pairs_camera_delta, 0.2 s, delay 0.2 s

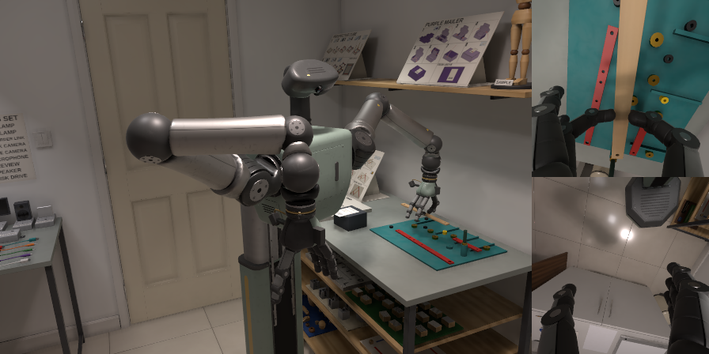R 76 216 882, 5 96 27, 74 -21 63, 126, tips 0 -75 145, 23 74 147, 0 74 147, -23 74 147. L 682 159 1820, -1 97 23, 87 -11 48, 15, tips 0 19 129, 23 -84 142, 0 -14 131, -23 -83 143. Base. Camera 800, -5 -96 -27

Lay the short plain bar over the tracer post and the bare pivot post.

R: position x=-1 y=+2 z=-2 | L: position x=-1 y=-1 z=-2 grip=-15 thumb thumb_x=+0 thumb_y=-8 thumb_z=-5 index index_x=+0 index_y=+6 index_z=+3 middle middle_x=+0 middle_y=+13 middle_z=-8 ring ring_x=+0 ring_y=+5 ring_z=+2 | base forward=-15 left=+10 turn_left=+2.9
